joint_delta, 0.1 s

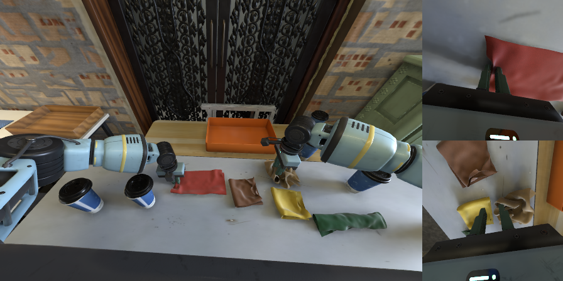R joints 98 46 -91 97 81 -82 -38, 502 -251 139, 0 0 -100, 100 -1 0, 28. L joints 98 33 -113 88 81 -59 63, 490 191 13, 0 -3 -100, 6 -100 3, 12. Torso joints 461. Base. Head 3 45. Camera 160 4 630, 71 4 -71, 5 -100 0

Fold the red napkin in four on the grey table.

R501499500499500499500500 L496495501493504501496497 B500500500
